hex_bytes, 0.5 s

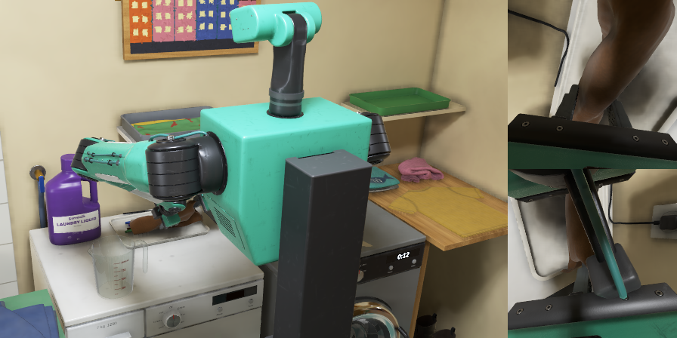R -155 893 1863, -44 67 59, -41 -74 53, 4. L -272 946 1841, -31 70 64, 44 71 -55, 42. Base. Camera 991, 2 38 93, 100 -5 0

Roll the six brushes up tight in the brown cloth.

800800800800800800F4180481E802800800800ABF800800800
